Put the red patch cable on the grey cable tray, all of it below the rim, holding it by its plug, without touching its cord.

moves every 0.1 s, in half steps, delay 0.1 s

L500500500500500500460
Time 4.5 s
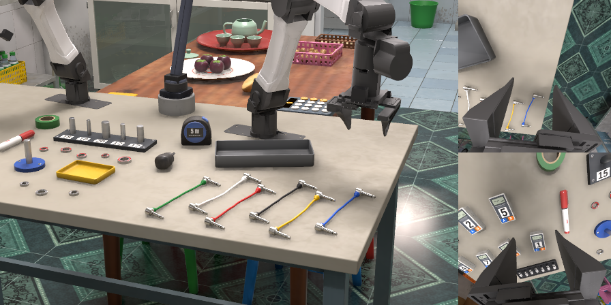C522 R349633689500600500587500450075 L576637621501600500587499451075

L488502496500490500460
L468502487500476500464
L444506479500456502500
L425508468500438502500
L413510464500428500500
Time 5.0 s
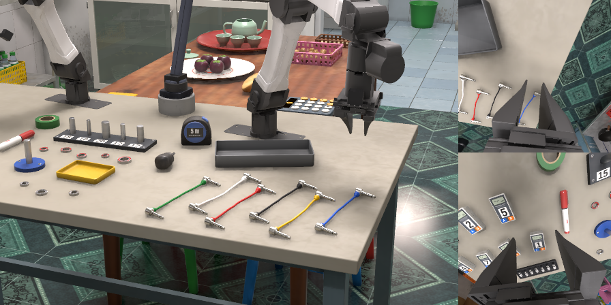C522 R349633689500600499587500450075 L569638618500600500595500468028

L409510462500424500500
L407512460500424500500
L405514460500424500500
L407518462500422500500
L409522462500422500500
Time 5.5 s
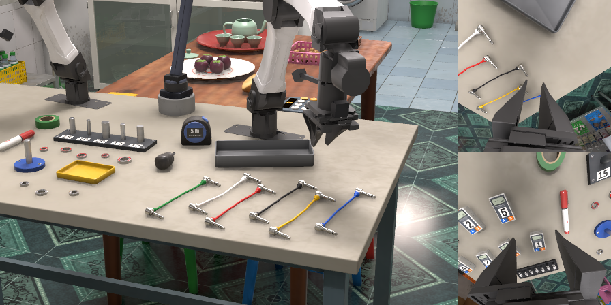C522 R349633689500600499587500450075 L547641609500600500596500529028

L411530464500424500500
L415538464500424500500
L427540468500432500500
L441536475502444500500
L460534485502464500500
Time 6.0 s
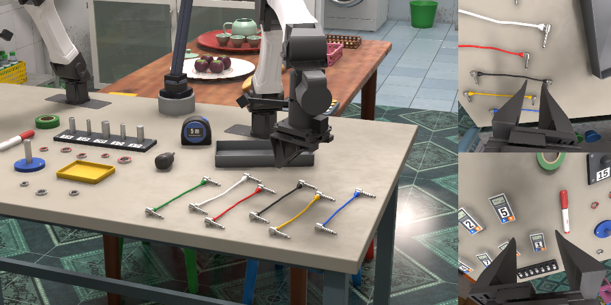C522 R349633689500600499587500450075 L528648600500600499562501578028

L480538494500482500500
L494532498
hold
hold
hold
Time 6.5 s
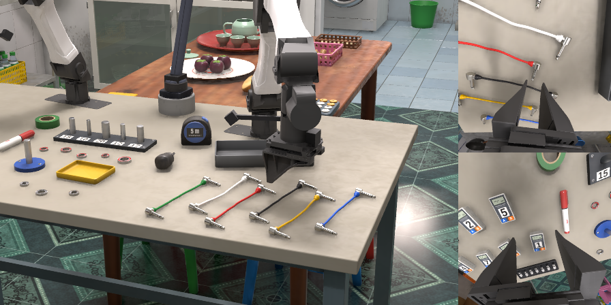C522 R349633689500600500587500450075 L524654599500600499553501585028

L496516500502508498500
L494530498500516498500
L496536498500514500500
L498534498500508500497
L498526500
L500518500
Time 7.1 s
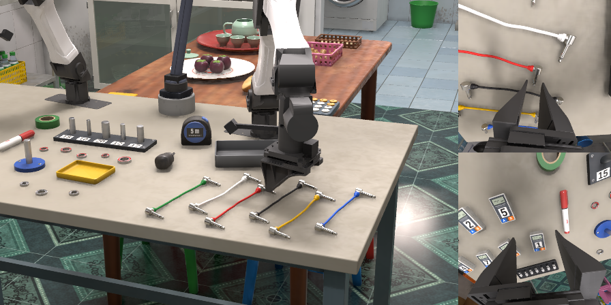C522 R349633689500600499587500450075 L523660598500600500559500581025

hold
hold
L500506502500500500475
L500506500
hold
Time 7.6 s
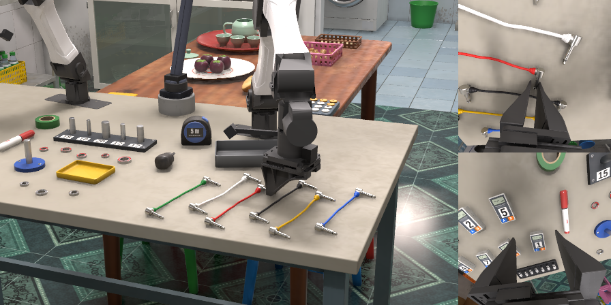C522 R349633689500600500587500450075 L523662597499600498559502581006

L504506508
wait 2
L500472502
L494438494
L482408476500500498500
L469396461494500500500
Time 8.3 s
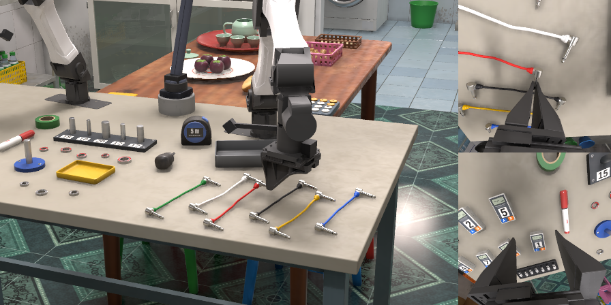C522 R349633689500600500587500450075 L522657597499600499559501580005

L455394443488500500500
L443404431484500500500
L434426419478500504500
L428442412474500505500
L432460419476500506500
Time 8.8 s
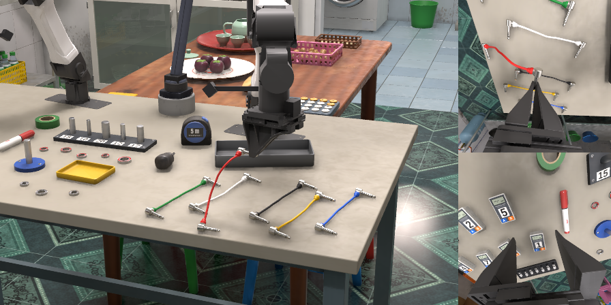C522 R349633689500600499587500450075 L512634582499599488559511580005

L443468437480500506500
L467454475484504504500
L490432512484510502500
L505424540486514500500
L511422558486520498500
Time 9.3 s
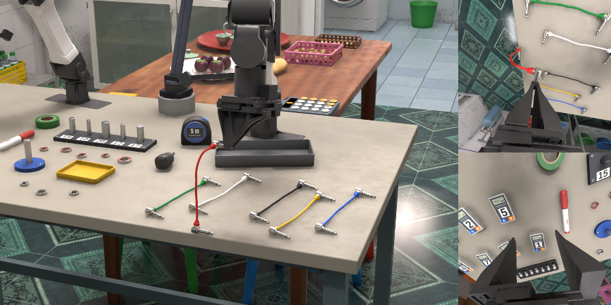C522 R349633689500600500587500450075 L501624571496596471561526575005

L514442576494524492500
L516460588500530490500
L522478604504536488500
L523490623508542486500
L521496628506544486500
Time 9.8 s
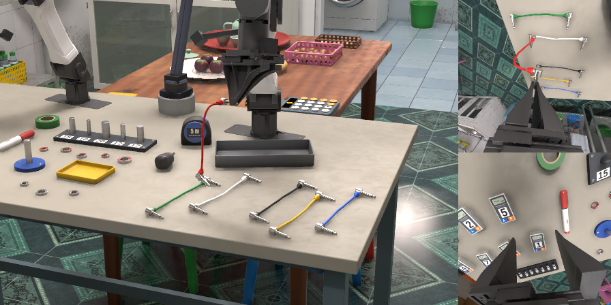C522 R349633689500600500587500450075 L505611590495595470577523560005

L521500628504544486500
L519502630502544488500
L517502626500544488500
L516502614496540490500
L512502602494536492500
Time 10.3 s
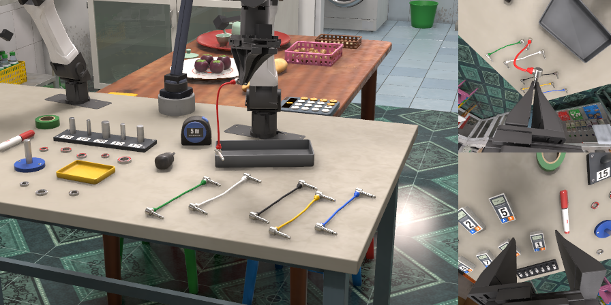C522 R349633689500600500587500450075 L509610621496597476595511529005

L508502584492530496500
L507504570492526496500
L505502552492520498500
L503502538492514498500
L504502520
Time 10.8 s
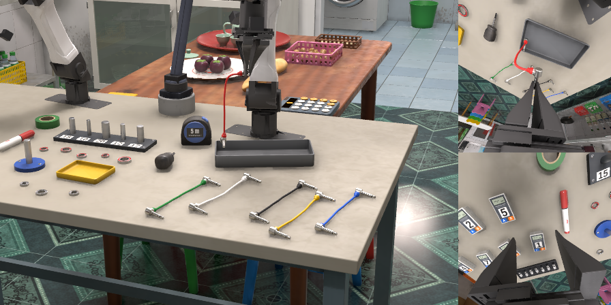C522 R349633689500600500587500450075 L511611641494596473600507505005

L502500508
hold
hold
hold
hold
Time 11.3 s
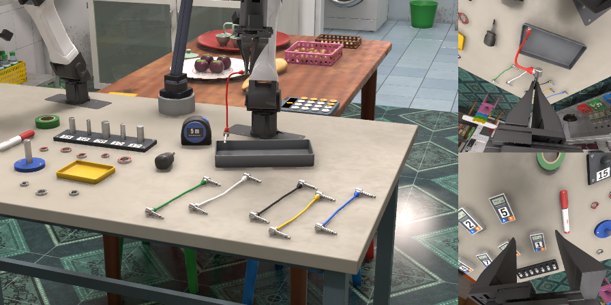C522 R349633689500600500587500450075 L511611644494596471600507503005

hold
hold
hold
hold
hold
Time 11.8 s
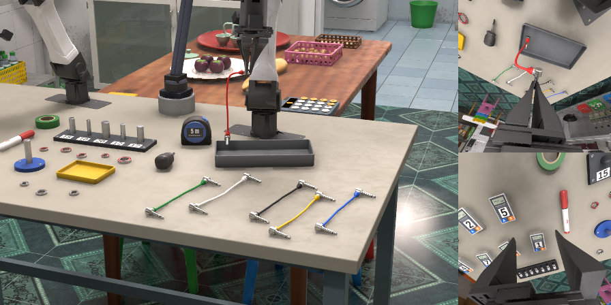C522 R349633689500600500587500450075 L511611644494596471600507503005

hold
hold
hold
hold
hold
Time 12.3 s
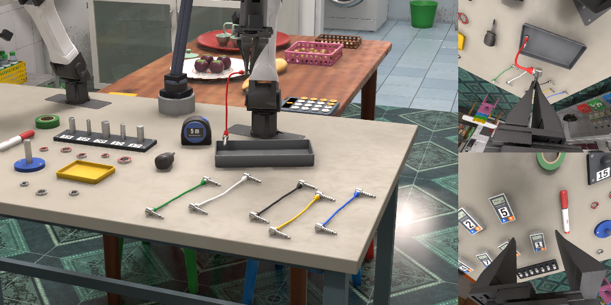C522 R349633689500600500587500450075 L511611644494596471600507503005

hold
hold
hold
hold
hold
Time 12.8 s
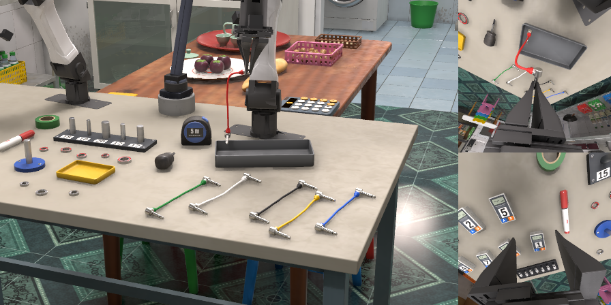C522 R349633689500600500587500450075 L511611644494596471600507503005

hold
hold
hold
hold
hold
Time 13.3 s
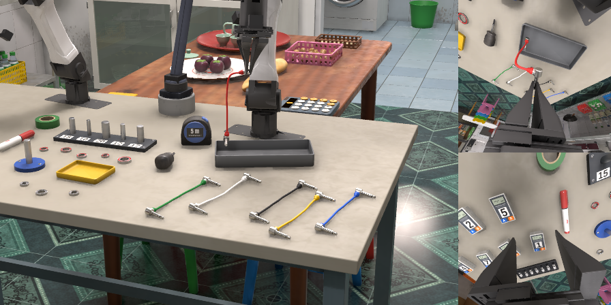C522 R349633689500600500587500450075 L511611644494596471600507503005

hold
hold
hold
hold
hold
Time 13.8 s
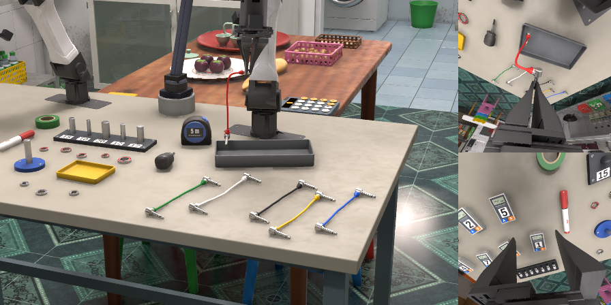C522 R349633689500600500587500450075 L511611644494596471600507503005

hold
hold
hold
L488522498512502498500
L478544496524502496500
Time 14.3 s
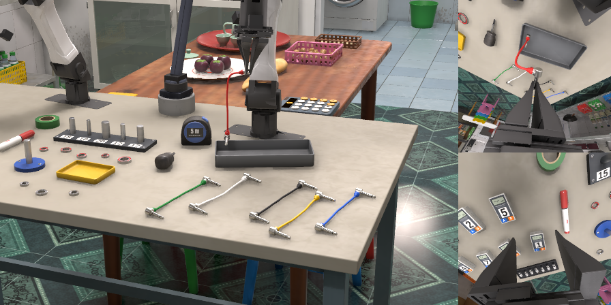C522 R349633689500600500587500450075 L511611644494596471600507503005

L474556491530502491500
L478556494526500487500
L510546496522498476500
L550538499519498466500
L584544500515498460500
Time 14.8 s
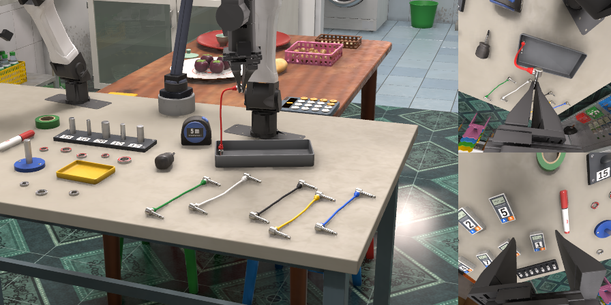C522 R349633689500600500587500450075 L508622642503599490600498503005

L604558500511498460500
L610576500509498468500
L604588500506500480500
L590598502504500496500
L572602503502500510500
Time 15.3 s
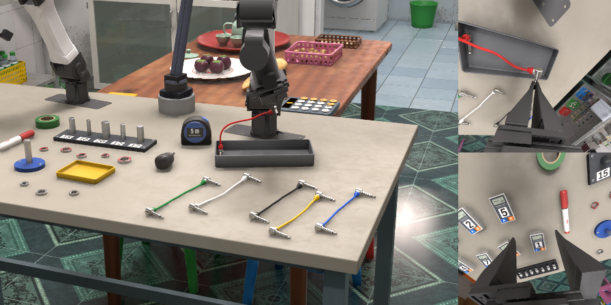C522 R349633689500600500587500450075 L531637642529596499596471502005

L550594503502500524500
L532582503501500532500
L514560502501500528500
L504540502502500520500
L500520502
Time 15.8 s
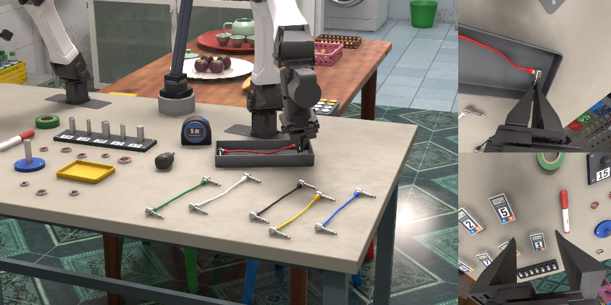C522 R349633689500600500587500450075 L542658643513599500599487502005

L500508502500498506500
hold
L498502502
hold
L506506502
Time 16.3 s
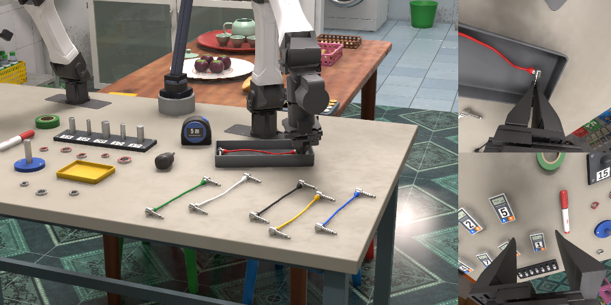C522 R349633689500600500587500450075 L542660643508600500600492503005

L512508502502500500510
L510508502
hold
hold
L502500500
L500476500
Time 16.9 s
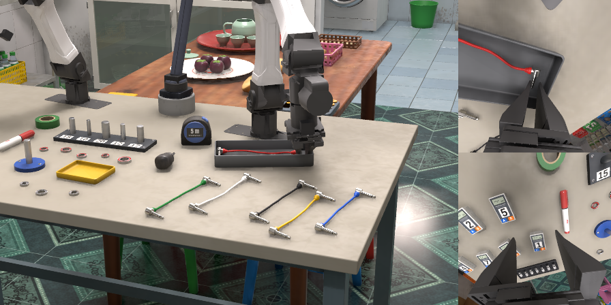C522 R349633689500600500587500450075 L544661643508600500600492503015

L498448500500502500515
L496416500
L492398502500500502528
L488400502500500510500
L486420504500500516500
